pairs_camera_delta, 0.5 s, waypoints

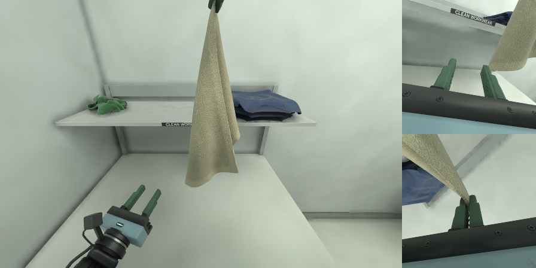R 32 -283 311, -14 2 99, -88 -46 -11, 4. L -155 174 432, 30 -53 79, 95 14 -27, 46. Base. Head 0 26. Camera 1441, 0 -90 -44

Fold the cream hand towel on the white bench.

R: position x=+0 y=-1 z=+2 rotation rx=+4.9 ry=+0.8 rz=-12.5 grip=+2 | L: position x=+0 y=+0 z=+0 grip=+1 | base forward=+0 left=+0 turn_left=+0.0
